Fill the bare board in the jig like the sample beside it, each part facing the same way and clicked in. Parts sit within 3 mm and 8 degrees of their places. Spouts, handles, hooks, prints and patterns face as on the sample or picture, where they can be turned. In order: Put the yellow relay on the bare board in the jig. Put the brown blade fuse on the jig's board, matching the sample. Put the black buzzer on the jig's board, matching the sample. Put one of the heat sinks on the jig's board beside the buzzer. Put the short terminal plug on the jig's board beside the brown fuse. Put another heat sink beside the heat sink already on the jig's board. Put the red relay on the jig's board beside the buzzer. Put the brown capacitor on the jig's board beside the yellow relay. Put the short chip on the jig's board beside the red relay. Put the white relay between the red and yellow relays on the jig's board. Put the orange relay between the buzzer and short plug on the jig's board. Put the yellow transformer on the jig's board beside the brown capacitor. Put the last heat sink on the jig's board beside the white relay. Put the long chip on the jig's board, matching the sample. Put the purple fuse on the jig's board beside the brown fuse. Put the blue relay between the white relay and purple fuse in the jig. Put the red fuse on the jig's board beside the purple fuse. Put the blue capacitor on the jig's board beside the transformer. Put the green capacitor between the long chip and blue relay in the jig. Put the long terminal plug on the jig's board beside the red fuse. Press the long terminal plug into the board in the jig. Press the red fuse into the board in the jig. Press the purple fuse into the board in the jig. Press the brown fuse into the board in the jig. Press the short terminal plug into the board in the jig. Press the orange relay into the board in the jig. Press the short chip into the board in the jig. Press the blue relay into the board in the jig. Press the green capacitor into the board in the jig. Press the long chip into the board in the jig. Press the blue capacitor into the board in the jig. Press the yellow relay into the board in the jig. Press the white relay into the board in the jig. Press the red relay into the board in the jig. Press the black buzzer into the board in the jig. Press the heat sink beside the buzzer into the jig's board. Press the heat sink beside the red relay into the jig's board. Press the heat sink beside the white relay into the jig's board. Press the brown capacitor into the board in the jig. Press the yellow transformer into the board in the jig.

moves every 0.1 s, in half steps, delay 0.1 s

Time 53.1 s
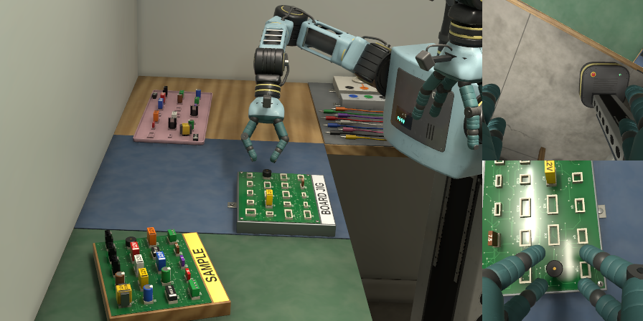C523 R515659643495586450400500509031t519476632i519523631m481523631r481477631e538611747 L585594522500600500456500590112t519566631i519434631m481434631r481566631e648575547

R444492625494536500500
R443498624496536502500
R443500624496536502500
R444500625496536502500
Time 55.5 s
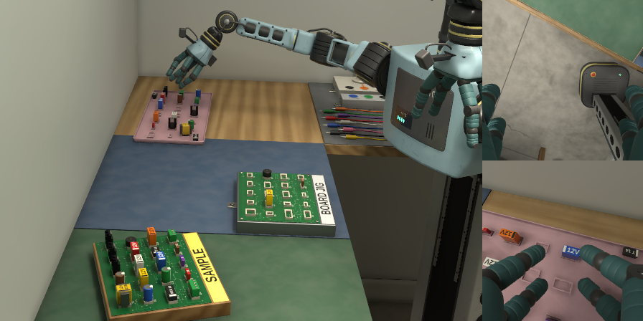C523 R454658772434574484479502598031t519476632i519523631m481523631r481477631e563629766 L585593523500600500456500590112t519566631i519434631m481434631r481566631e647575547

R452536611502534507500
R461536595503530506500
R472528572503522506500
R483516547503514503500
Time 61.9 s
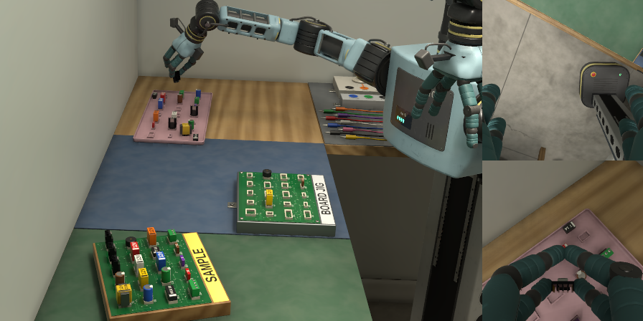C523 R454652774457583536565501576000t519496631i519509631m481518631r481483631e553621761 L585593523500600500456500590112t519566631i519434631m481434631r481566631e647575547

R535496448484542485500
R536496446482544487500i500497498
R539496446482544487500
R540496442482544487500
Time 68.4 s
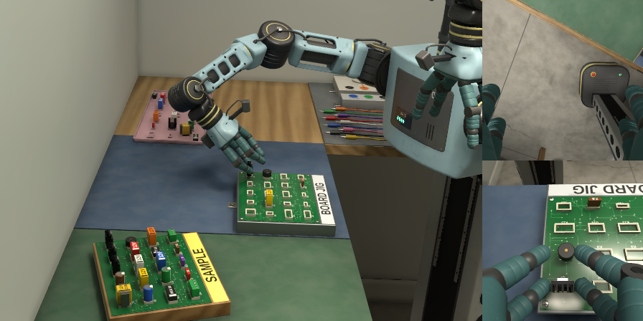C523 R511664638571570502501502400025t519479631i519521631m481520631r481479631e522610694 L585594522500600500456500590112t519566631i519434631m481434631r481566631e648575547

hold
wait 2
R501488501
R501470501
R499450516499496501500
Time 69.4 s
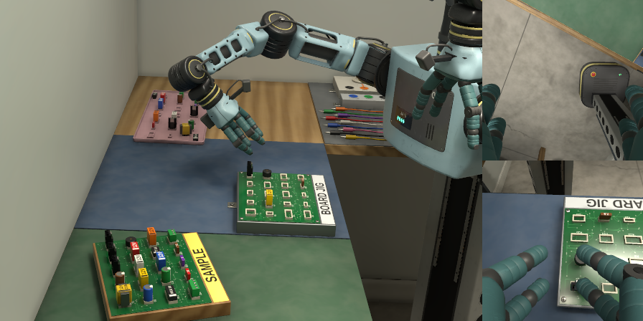C523 R509652648567574508510501401026t519479631i519521631m481521631r481479631e523602701 L585594522500600500456500590112t519566631i519434631m481434631r481566631e648575547

R484484629495464528500
R482490628493464531500
R482494622491466533500
R482494617490468534500
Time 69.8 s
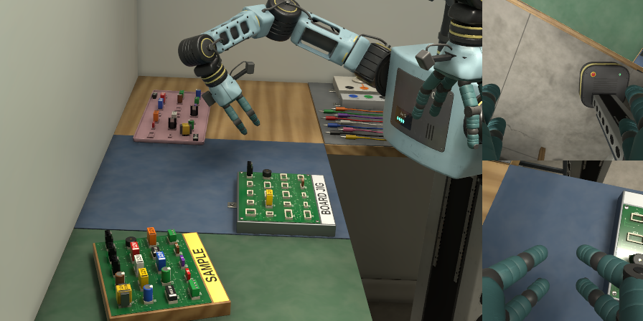C523 R506650670550585516530500405026t519479631i519521631m481521631r481479631e528597720 L585594522500600500456500590112t519566631i519434631m481434631r481566631e648575547

R482494614487468534500
R480496613486468533500
R479498614486466533500
R475498618484466532500
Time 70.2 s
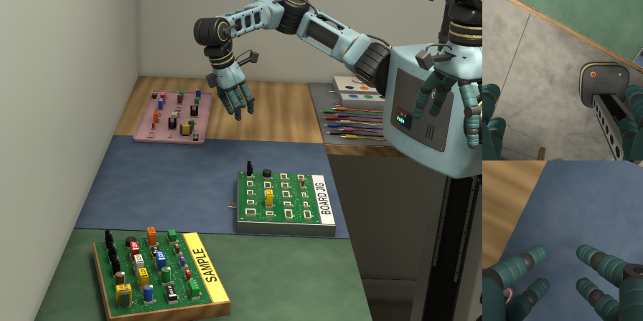C523 R501650690529595515547500412026t519479631i519521631m481521631r481479631e536600739 L585594522500600500456500590112t519566631i519434631m481434631r481566631e648575547

R472498624484464529500
R470498630484462523500
R467500633487460518500
R463502635492460512500
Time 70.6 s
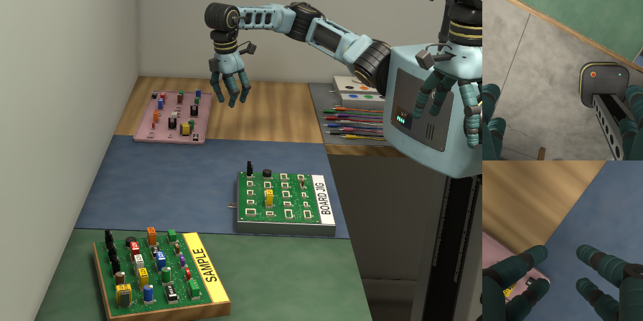C523 R496650711511599509566499424026t519479631i519521631m481521631r481479631e546611755 L585593523500600500456500590112t519566631i519434631m481434631r481566631e647575547

R461504636497460506500
R460504635506458500500
R459504633514458494500
R457504629519458491500
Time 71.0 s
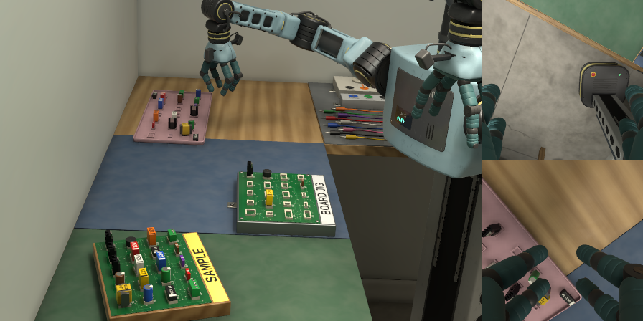C523 R488650734508599511582500443026t519479631i519521631m481521631r481479631e550617759 L585593523500600500456500590112t519566631i519434631m481434631r481566631e647575547

R460504623525458488500
R459506618528460488500
R461508616529460489500
R461516616528460493500
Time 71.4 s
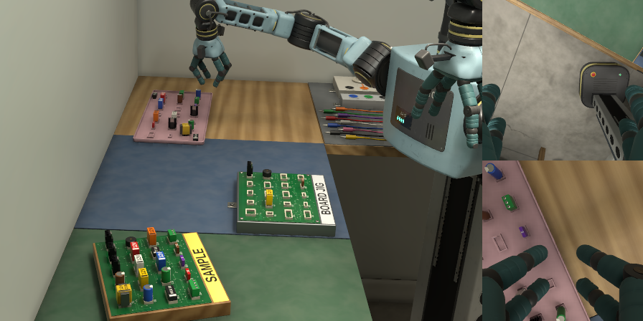C523 R481651753511596524592499461026t519479631i519521631m481521631r481479631e548616757 L585594523500600500456500590112t519566631i519434631m481434631r481566631e647575547

R462528618527458495500
R463546613521458498500
R467562606515462498500
R475564586508468500500
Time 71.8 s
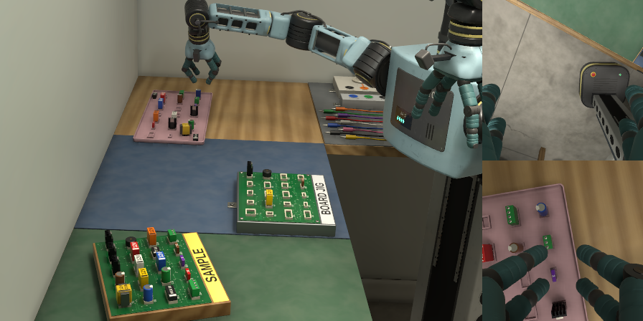C523 R474659775506592539599499487026t519479631i519521631m481521631r481479631e547616756 L585593523500600500456500590112t519566631i519434631m481434631r481566631e647575547

R483554563504478501500
R492534539501486501500
R496516519
hold
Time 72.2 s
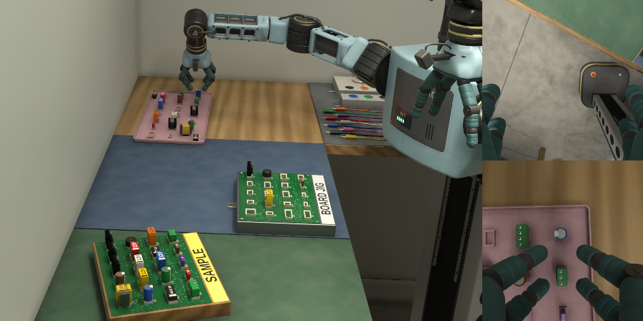C523 R471666783502591541600499497026t519479631i519521631m481521631r481479631e546618756 L585593523500600500456500590112t519566631i519434631m481434631r481566631e647575547

hold
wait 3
R503498497
hold
hold
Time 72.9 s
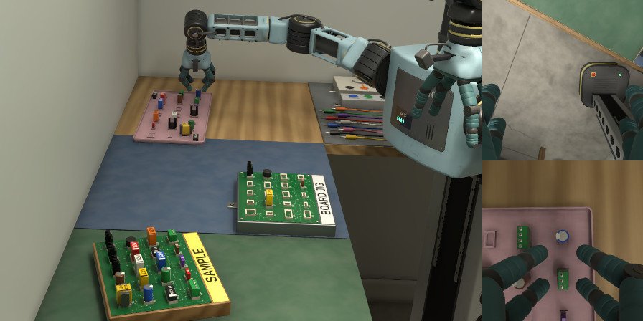C523 R471666783502591541600499497026t519479631i519521631m481521631r481479631e547618756 L585593523500600500456500590112t519566631i519434631m481434631r481566631e647575547

hold
R503510500501498501500t500501500i500499500
R504524501t500506498i500491497m500492498r500508498
R504534501t500503500i500498500m500497500r500503500
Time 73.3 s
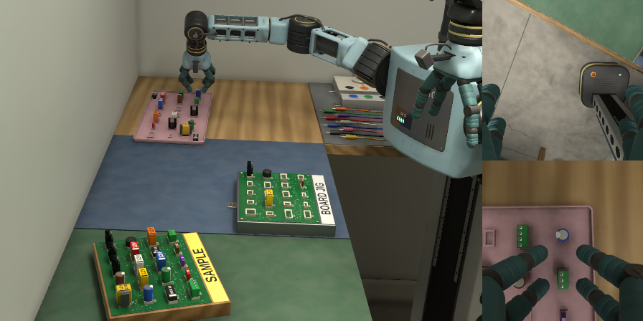C523 R471668783501591542600500498022t519481631i519519631m481520631r481480631e547618757 L585594523500600500456500590112t519566631i519434631m481434631r481566631e647575547

R504538501t500507498i500490497m500490497r500510497
R504532498t500499501i500502501m500501501r500499501
R504522498i500503501
R501512499499500501500
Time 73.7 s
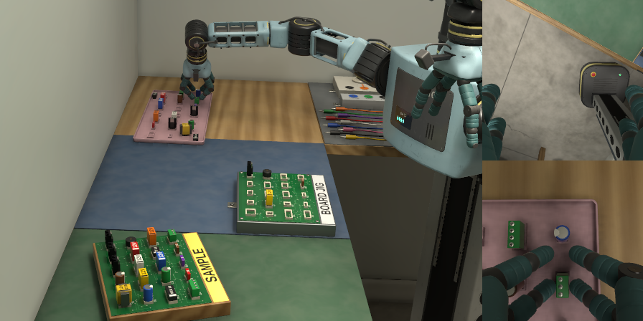C523 R471674783501591542600500498017t519483631i519516630m481516630r481484631e547620757 L585593523500600500456500590112t519566631i519434631m481434631r481566631e647575547

R503504500
hold
Rm500501500
hold
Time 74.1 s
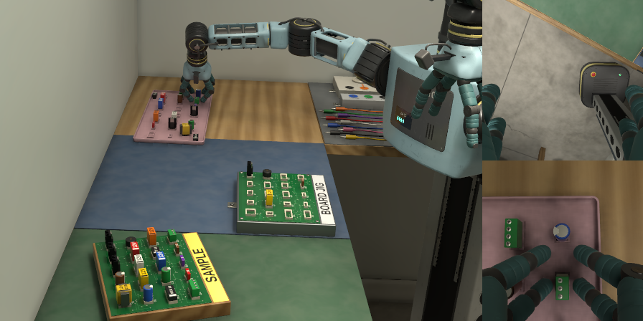C523 R471675783501591541600500498020t519482631i519518631m481518631r481482631e547620757 L585593523500600500456500590112t519566631i519434631m481434631r481566631e647575547

hold
Rt500506500i500495500m500495500r500505500
hold
Rt500506500i500495500m500495500r500505500
Rt500506500i500495500m500495500r500505500
Rt500506500i500495500m500495500r500506500
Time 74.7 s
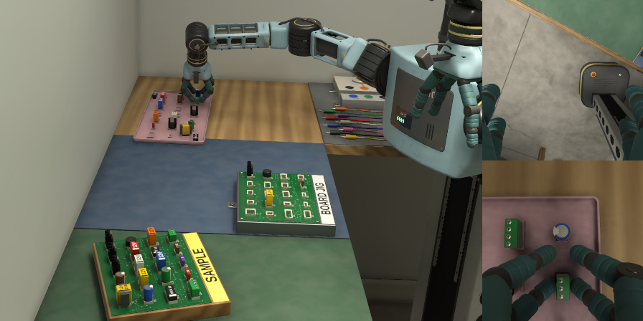C523 R471675783501591541600500498009t519488631i519513631m481514631r481486631e547620757 L585593523500600500456500590112t519566631i519434631m481434631r481566631e647575547

Rt500506500i500495500m500500499r500501500
Rt500505500i500495500m500500499r500500499
Ri500495500
Rt500503499i500497499m500495499r500507498
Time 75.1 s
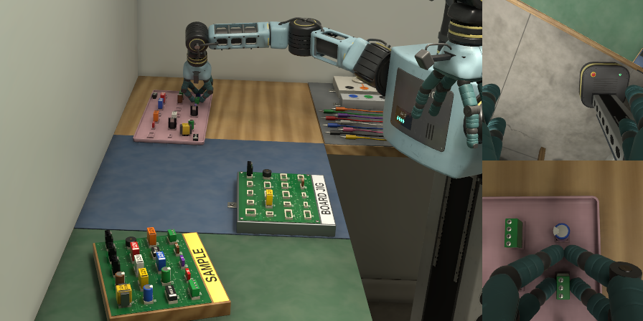C523 R471675783501591541600500498000t519495632i519508631m481514631r481486632e547620757 L585593523500600500456500590112t519566631i519434631m481434631r481566631e647575547

R501496499t500503497i500495497m500493498r500509497
R503478497500498500500t500503498r500508498
R504444496
R506418484500488500500i500496498
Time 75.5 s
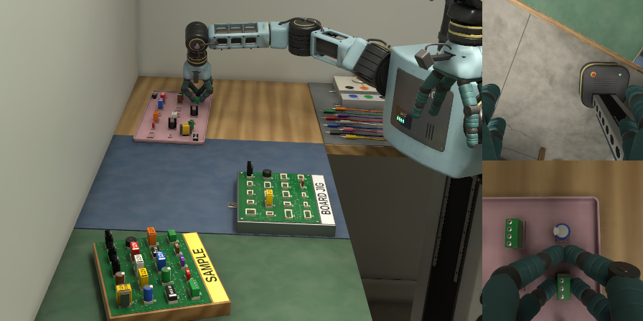C523 R471673783500591541600500499000t519495631i519508631m481514631r481488631e548619757 L585593523500600500456500590112t519566631i519434631m481434631r481566631e647575547

R511406464500476500500
R516418447499462499500
R520442434496456499500
R521466430494452497500
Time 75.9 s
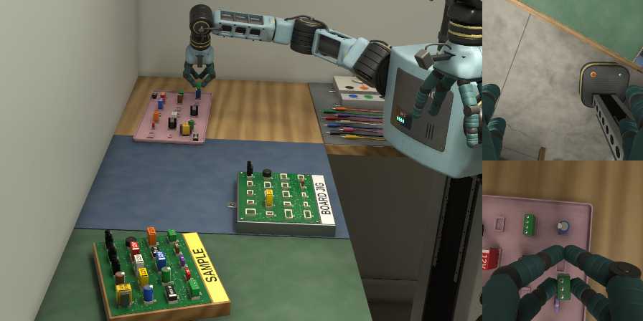C523 R473658777494591540599500514000t519495631i519508631m481514631r481488632e552621760 L585593523500600500456500590112t519566631i519434631m481434631r481566631e647575547

R521484427494452497500
R521492427491452498500
R521496424490452496500
R522498423490450493500
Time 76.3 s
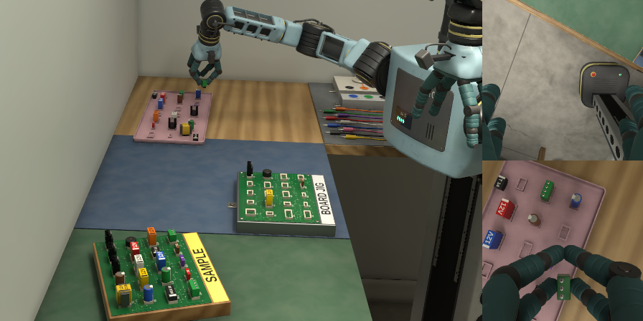C523 R475656766485592535592500538000t519495631i519508631m481514631r481488632e556624763 L585593523500600500456500590112t519566631i519434631m481434631r481566631e647575547

R521498421488450492500
R522498420488450492500i500497499
R522498420488452489500
R524498418490452490500t500502499
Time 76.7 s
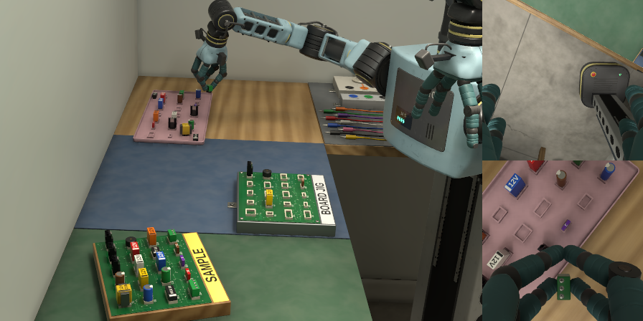C523 R479655751480595523575500566000t519495631i519508631m481514631r481488632e558626764 L585594523500600500456500590112t519566631i519434631m481434631r481566631e647575547

R525498417491452489500
R528500414491450489500
R529500413493450490500
R529498413493450490500i500497498
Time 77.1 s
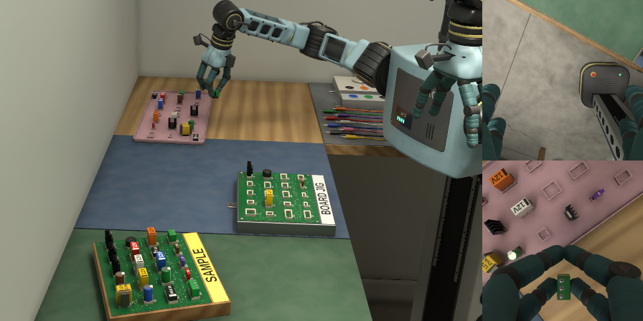C523 R483655736480597513553500585000t519495631i519508631m481514631r481488632e558625764 L585594523500600500456500590112t519566631i519434631m481434631r481566631e647575547

R530498411494450492500
R533498408497450492500
R535500407498450493500
R536500405498450496500
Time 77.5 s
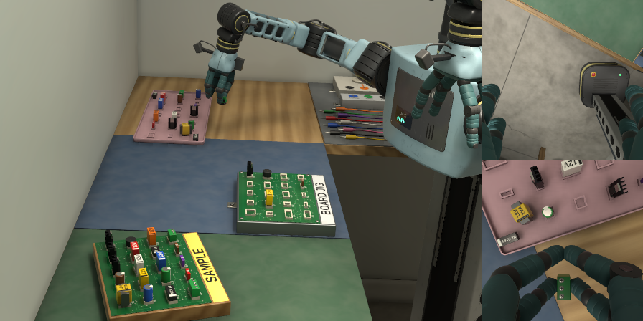C523 R488655721482598505526499597000t519495631i519508630m481514631r481488632e555622762 L585594523500600500456500590112t519566631i519434631m481434631r481566631e647575547

R539500405497450497500
R542500405497450500500
R543500406499450501500
R546502406497450503500
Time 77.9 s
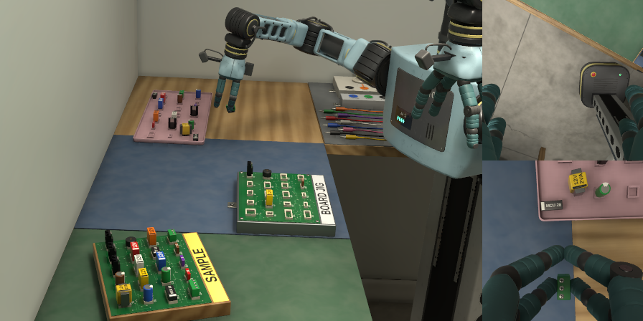C523 R494655704482598500497500600000t519495631i519508630m481514631r481488632e552620760 L585594523500600500456500590112t519566631i519434631m481434631r481566631e647575547

R547502408496450504500
R549502409496450507500e482476484
R550500410496450507500
R552500412495450509500
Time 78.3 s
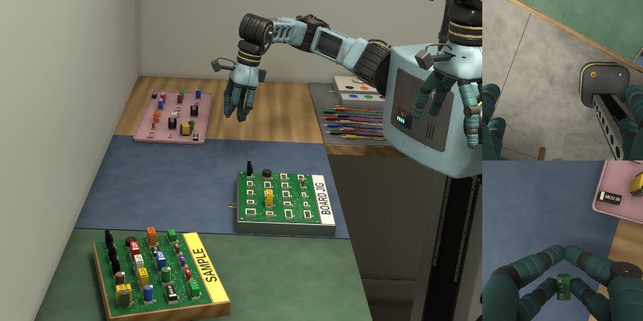C523 R501655690480598495471499596000t519495631i519508630m481514631r481488632e549618758 L585594523500600500456500590112t519566631i519434631m481434631r481566631e647575547

R555502412495450509500i500496499
R555502414492450509500
R556502416492450509500e481474480
R558502417489452509500
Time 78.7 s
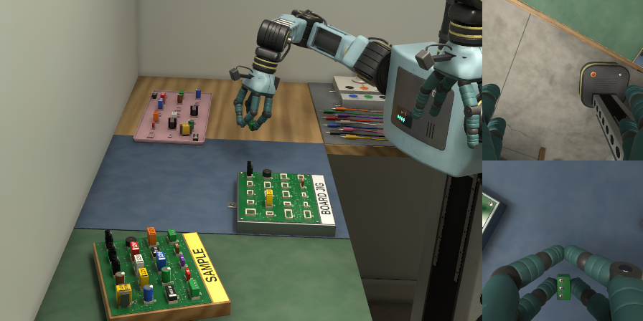C523 R510655673477596485442499581000t519495631i519508631m481514631r481488632e544612754 L585594522500600500456500590112t519566631i519434631m481434631r481566631e648574547

R558502420489452509500
R559502421489452506500
R559502421489450506500
R562502421490450505500
